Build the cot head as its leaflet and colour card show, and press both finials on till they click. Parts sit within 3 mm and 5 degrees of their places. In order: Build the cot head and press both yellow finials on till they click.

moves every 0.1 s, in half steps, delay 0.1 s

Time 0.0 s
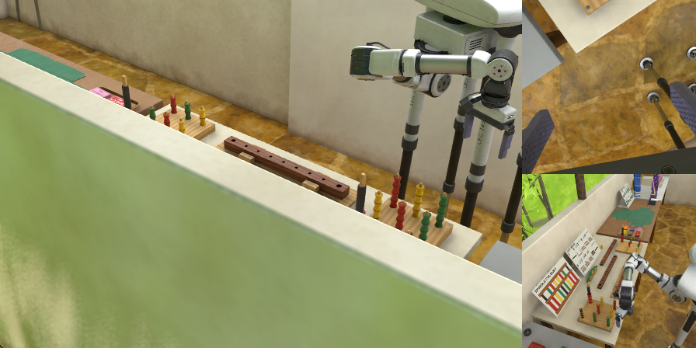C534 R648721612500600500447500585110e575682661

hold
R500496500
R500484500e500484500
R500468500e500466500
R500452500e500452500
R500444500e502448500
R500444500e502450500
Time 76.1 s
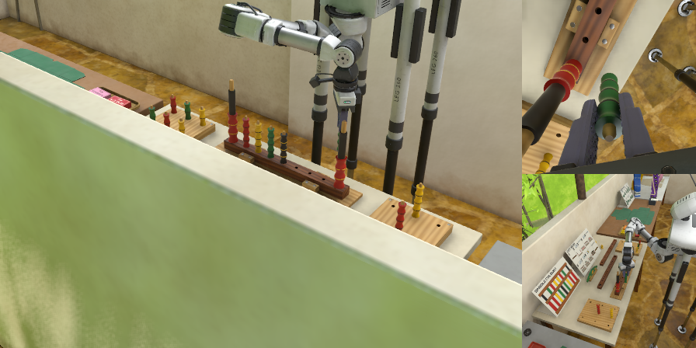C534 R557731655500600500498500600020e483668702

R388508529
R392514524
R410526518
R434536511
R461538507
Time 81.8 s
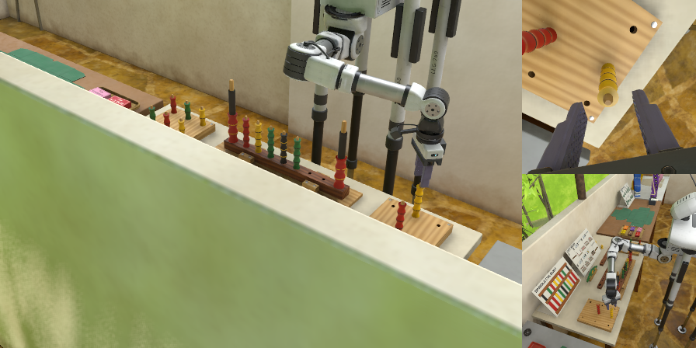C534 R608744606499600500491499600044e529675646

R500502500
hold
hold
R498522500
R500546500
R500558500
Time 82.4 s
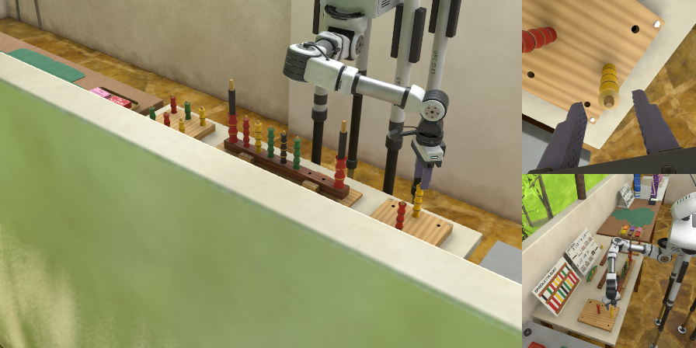C534 R608746606499600500490500600044e529676646

R500548500
R500530500
hold
hold
R500500500500500500460
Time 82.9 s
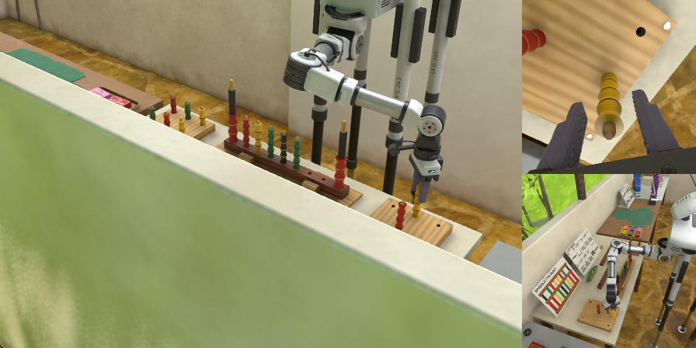C534 R608756606499600500490500600044e529681645

R500500500500500500460
R500500500500500500460
hold
hold
R500500500500500500466
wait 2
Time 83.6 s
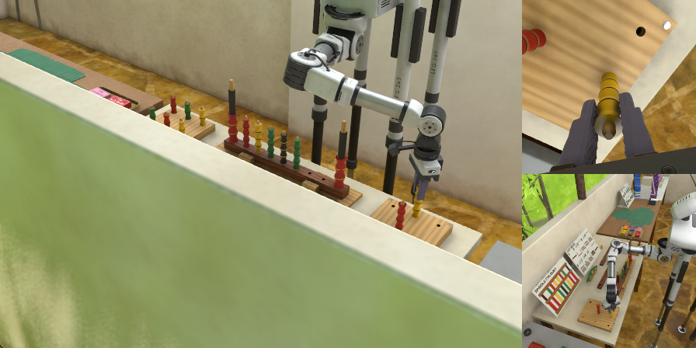C534 R608756606499600500490500600020e529681645

R500498500
R500488500
R498474501
R492454508
R483440521
R461440542
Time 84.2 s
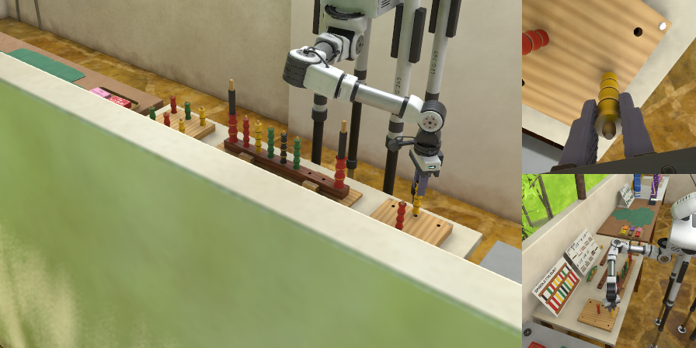C534 R608751606499600500490500600020e528678646

R442450565
R428460578
R423466585
R422470587
R422474589
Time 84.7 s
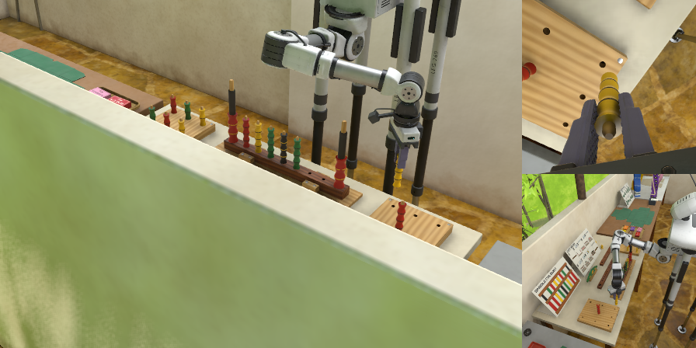C534 R594739622500600499490501600020e512670658

R422476589
R419478590
R415480585e426504608
R408482577e429512619
R399488563
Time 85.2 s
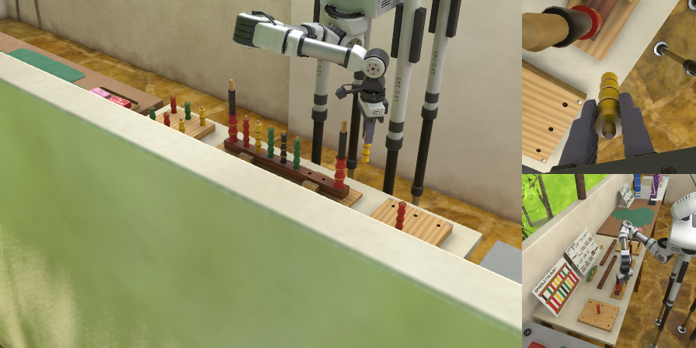C534 R574732644499600499490501600020e493666682

R392494549
R387502527
R387512511502498500500
R404526498
R430538494
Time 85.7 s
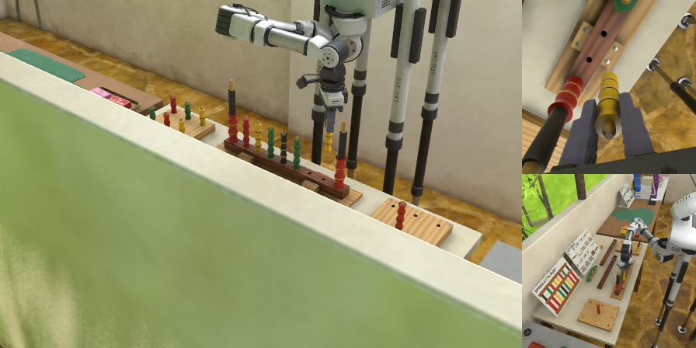C534 R547732654500600500490500600020e480673714

R460538495
R484532496
R496520499
R500508500
hold
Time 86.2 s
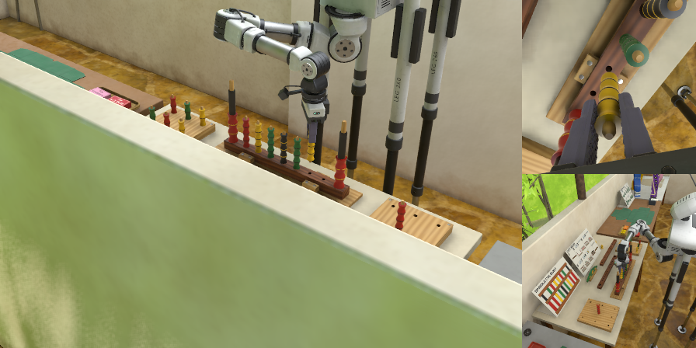C534 R538740654500600500490500599020e478679721

hold
hold
R500520500
R500538500
R502544500
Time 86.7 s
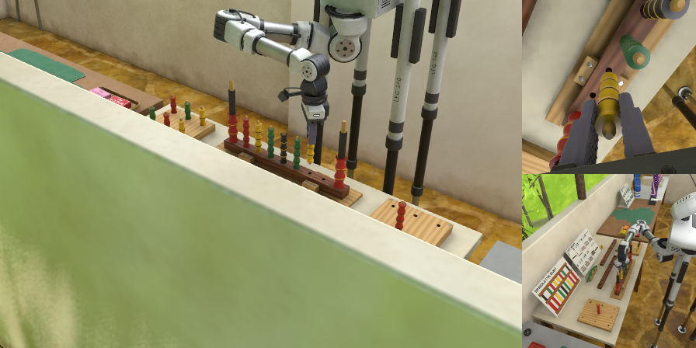C534 R538742654500600501490499599020e478679721

R500538498
R500530500
R500522500
R500518500
R500516500
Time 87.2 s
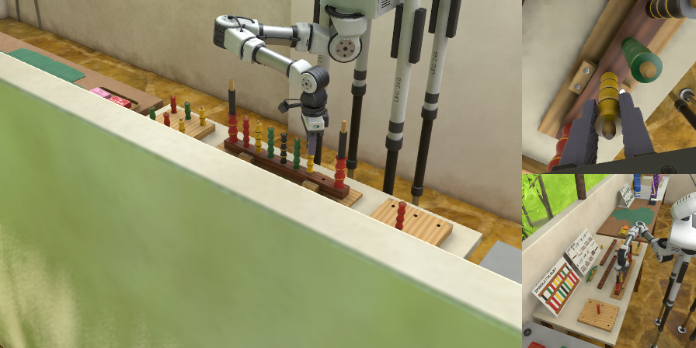C534 R538750654500600500490500599020e477683720

R500510500
R500504500
hold
hold
R500500500500500500524
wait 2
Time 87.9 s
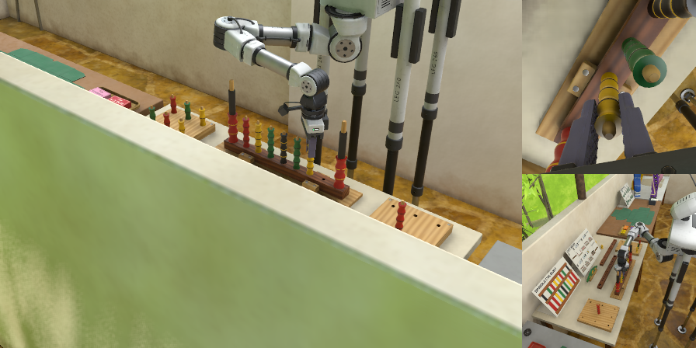C534 R538752654500600500489500599020e477685719

hold
hold
hold
R500494500
R500484500
R500464498
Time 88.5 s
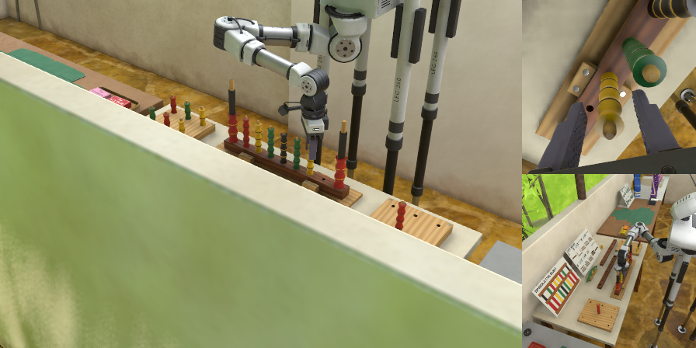C534 R538752654500600500489500599044e477684720

R500444498500498500500
R505432487498492501500
R515436471497486503500
R527450445497478505500
R535464420496470507500
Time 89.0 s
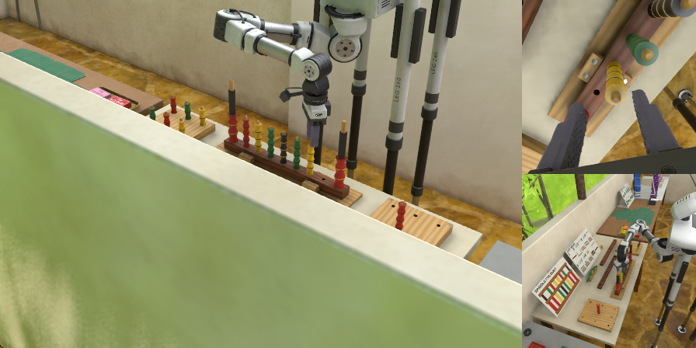C534 R539739651498600499485501599044e478678717

R541474403494466507500
R546482400494464507500
R551490405494462509500
R558494411494462509500
R563498414492462508500
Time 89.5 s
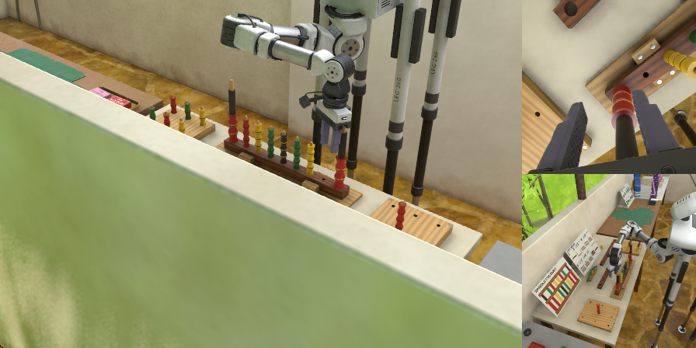C534 R549732629493600494457502590044e486673692

R568502419492464508500
R573504423492464508500
R577506424492464508500
R581508424492462508500
R583512425494462507500
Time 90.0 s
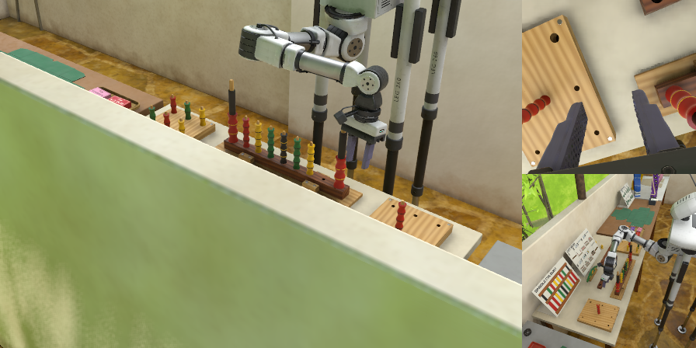C534 R567733608489598486431503572044e500672669

R583516425494464507500
R583522425494468507500
R575528435492472506500
R557538450495478505500
R536542467495484503500
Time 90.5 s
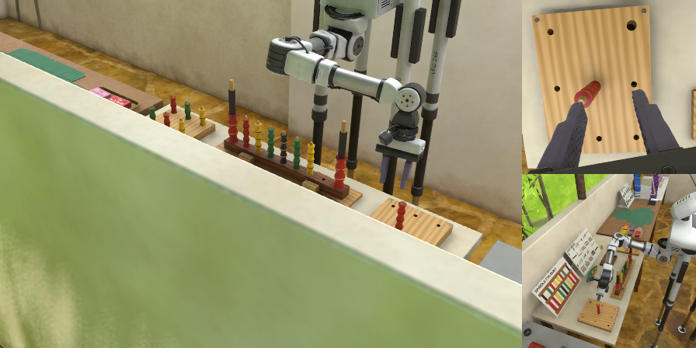C534 R587737590488597478412500548044e519675652

R516538483498490501500
R505526495
hold
hold
hold
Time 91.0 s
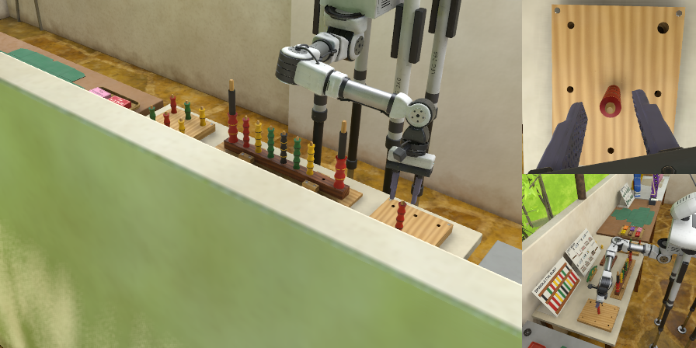C534 R592745585488596475409499541044e524678648

R498522500e496516499
R499546498e499528496
R498558500e499532496
R500548500e501524496
R502528500e500514498
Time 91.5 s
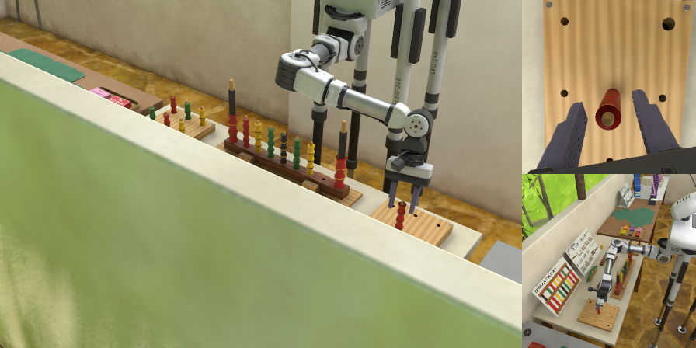C534 R592753585488596475409499541044e524683648

R500512500e498510500
R500502500e500502500
R500500500500500500460e498498501
R500498500498500500460
R500498500500500500460
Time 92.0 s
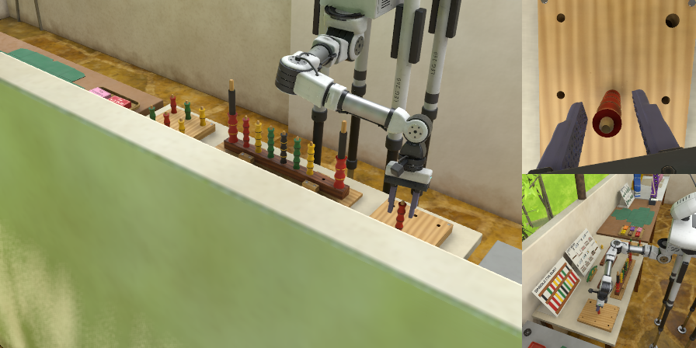C534 R592756585488596475409499541044e524685647

R500500500500500500500
R500500500500500500460
R500500500
hold
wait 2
R500490500
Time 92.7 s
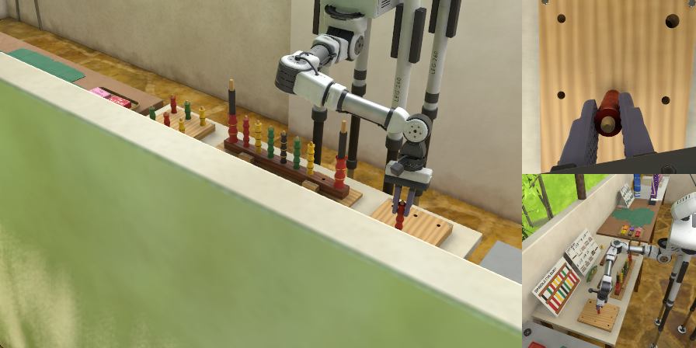C534 R592755585488596475409499541020e523685647

R500476502
R495454505500496500500
R483442512500492500500
R460440530500486500500
R440448548500482500500
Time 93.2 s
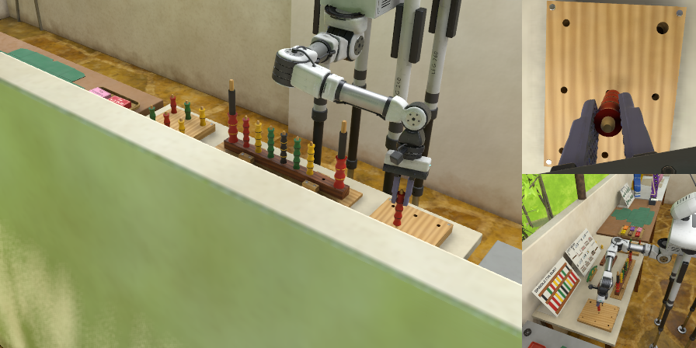C534 R590746587489596474407500538020e521680649

R424456560500476500500
R417464567502474500500
R414468570502472500500e411492590
R414472570502470500500
R414474570502468500500
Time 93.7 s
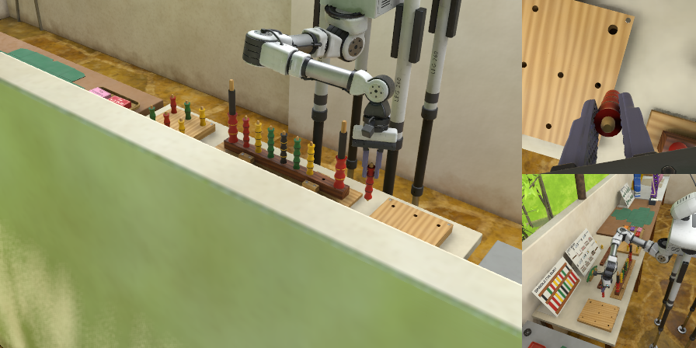C534 R571736603495596472401500517020e501674667

R414474570502468500500
R415476573500468500500
R416480577500466500500
R425486585502466500500
R440494591502466500500
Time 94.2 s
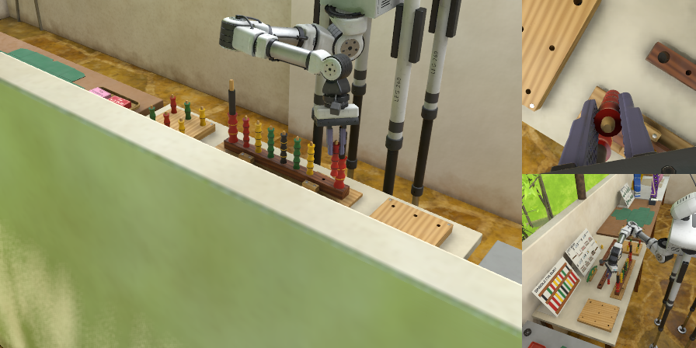C534 R549730621503596472401500488020e483675696

R468506591502468500500
R496518587502472500500
R518534572502478500500
R527546553502482500500
R520544529
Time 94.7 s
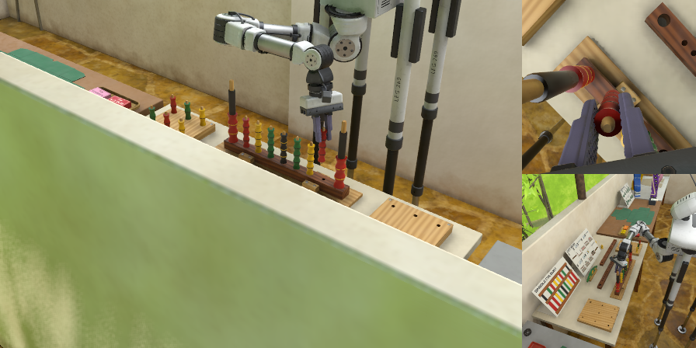C534 R546734642509596474406499465020e477681720

R509532512500494498500
R501518502
hold
hold
hold
R500518498
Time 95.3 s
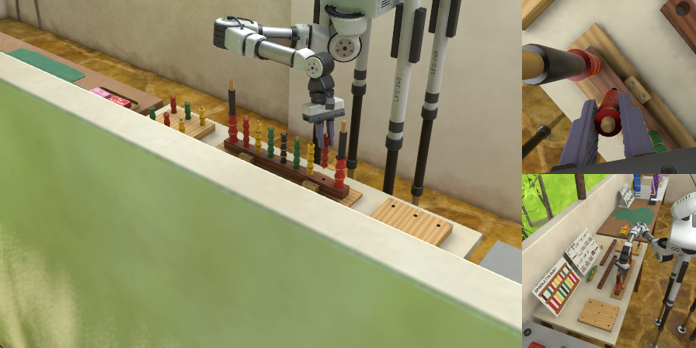C534 R548740645511596475408500461020e477686722

R499538498
R498546500
R500540500
R500530500
R500522500e500516498
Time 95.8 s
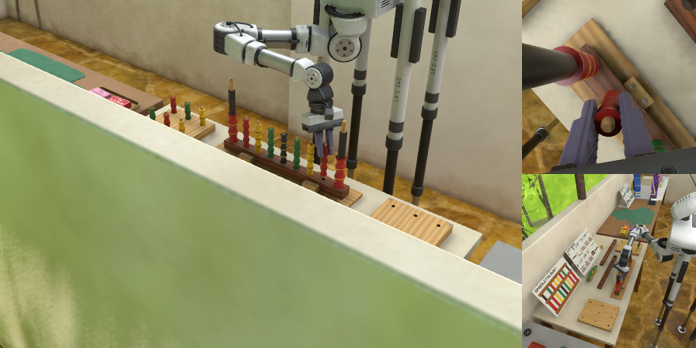C534 R548748644511596475408500461020e476689722

R500518500e500518498
R500516500e500516498
R500510500e500504498
hold
hold
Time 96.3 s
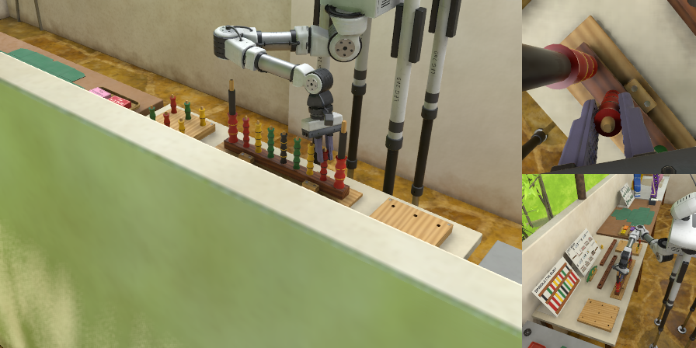C534 R548752644511596475408500461020e476693722

hold
R500502500500500500524
hold
hold
hold
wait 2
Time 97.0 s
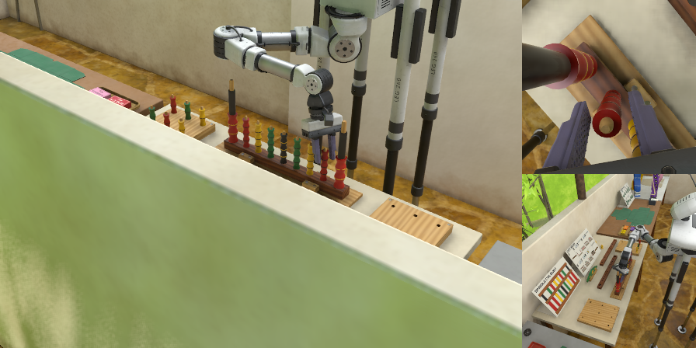C534 R548752644511596475408500461044e476693722

R500498500
R500488500
R500474500500502500500
R498450501500506500500
R492434500502514499500
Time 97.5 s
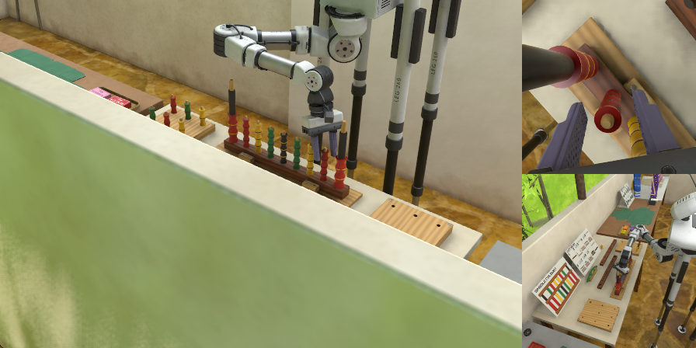C534 R548749644511596475408500462044e476691722

R480438497502524499500
R468458495503534497520
R460478495503540495500
R458488494503540495500
R460496495503540495500
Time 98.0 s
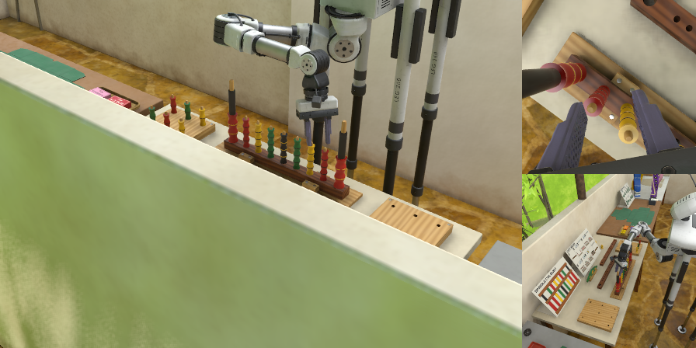C534 R541737644507596475401504487044e477684725

R464500496503540497500
R464504498505542497500
R466506498505540497500
R466508498503540495500
R467508499503540495500
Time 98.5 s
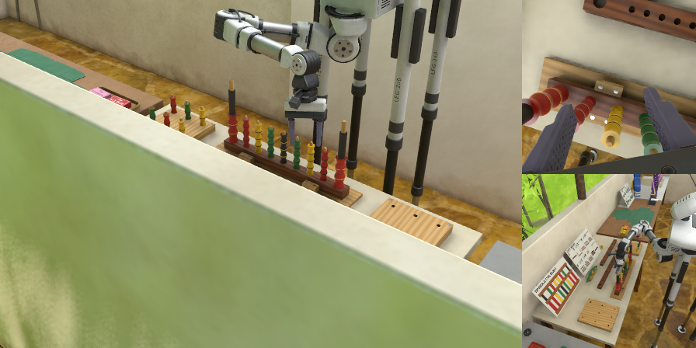C534 R532738643502597476403507522064e477682729

R469508499503540495500
R469508499503540497500e499506506
R467510499503540497500e499506506
R469510499503540497500
R469510499505540495500
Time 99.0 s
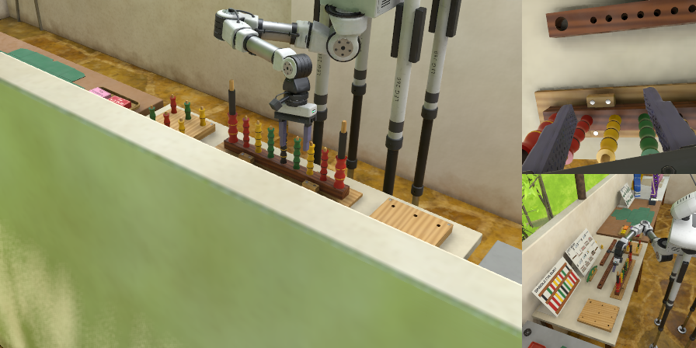C534 R524740642498598479417510554064e477683731

R469510499503540495500
R469510499503540495500
R469510499503540497500
R469510499505540497500
R469510499503540497500
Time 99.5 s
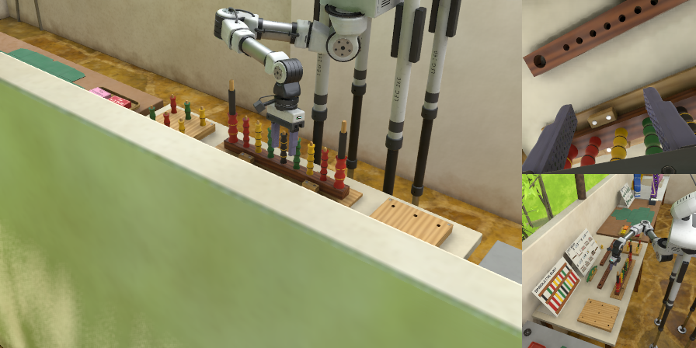C534 R516742642495599483441510580064e477682732

R469512499503540495500
R469512499503540495500
R469512499503540495500
R469510499503540497500
R469512499503540497500
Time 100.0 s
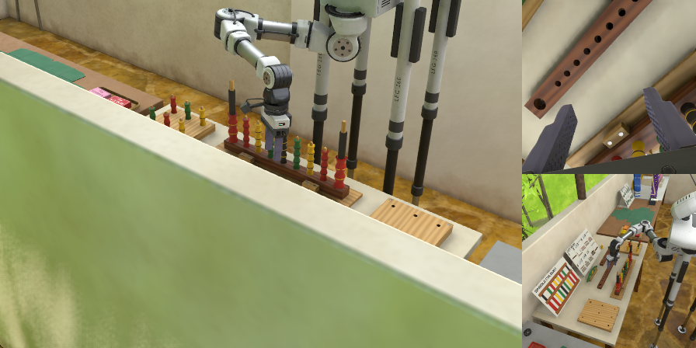C534 R509745642494599488473510596064e477683732

R469512499505540497500
R469514499503540495500
R467514499503540495500
R467514499503540497500
R467514499505540497500
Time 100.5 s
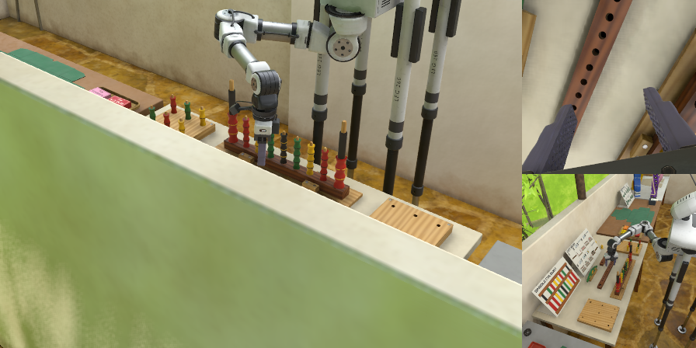C534 R501749642495600494508507599064e477683732

R467516499503540497500
R467520499503540495500
R465522500503540495500
R464524498503540497500e499520498
R466534498503540497500
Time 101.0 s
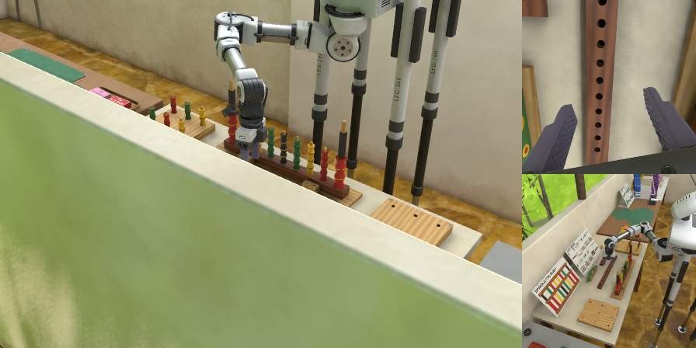C534 R492753642498600498542503591064e477685731

R471544499503538497500
R482542500503528497500
R492534500500516498500
R498518500500506500500
hold
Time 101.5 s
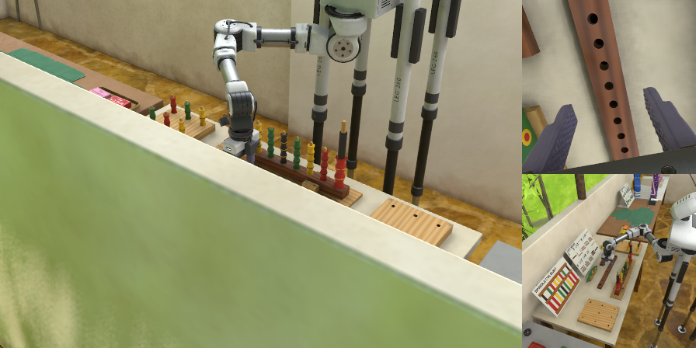C534 R487763642500600500563500578064e476691730

R500500500
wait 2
Re500482498
Re503450488
Re506426483
Re511414480
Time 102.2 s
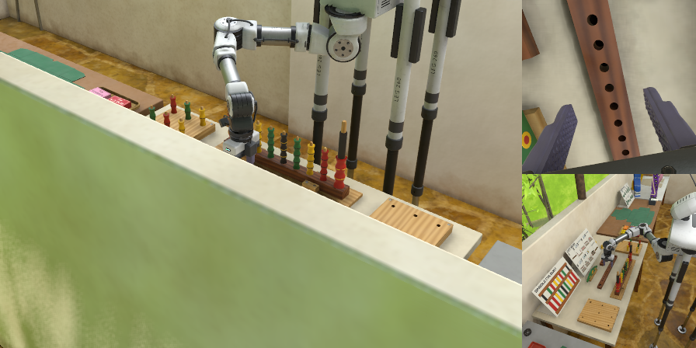C534 R487763642500600501563500578064e477687729

Re516416477
Re518420474
Re523420471
Re526424467
Re529432466
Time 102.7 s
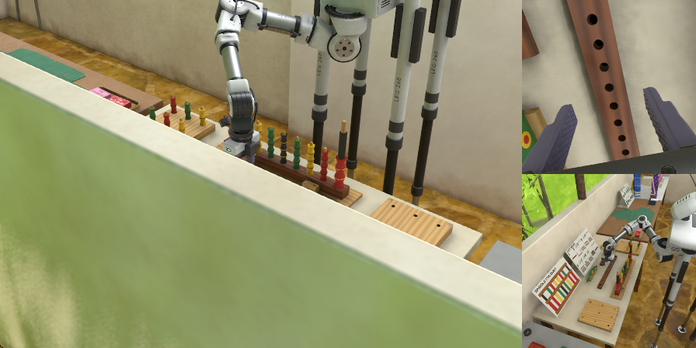C534 R487763642500600501563500578064e480667723

Re520454476
hold
R500500500
hold
hold
